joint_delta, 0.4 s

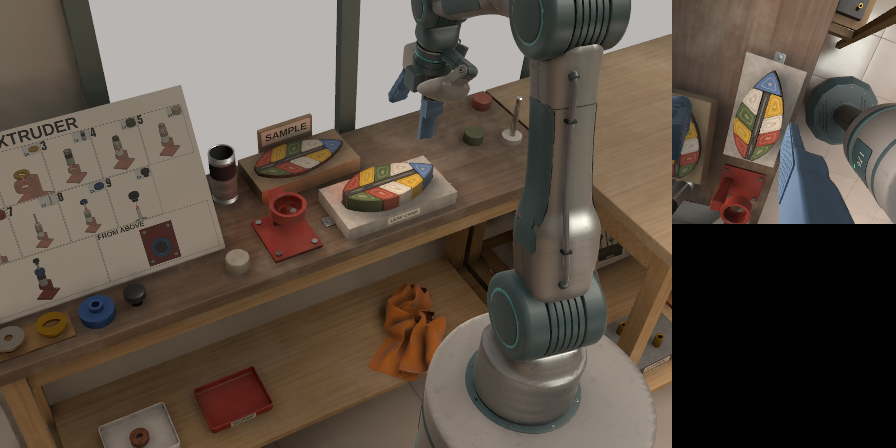R joints 34 10 112 0 57 -102, 406 -254 190, 1 0 -100, -93 37 -1, 85. Torso joints 87. Base. Camera -193 740 1049, 45 -56 -69, -77 -64 2

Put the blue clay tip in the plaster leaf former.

done
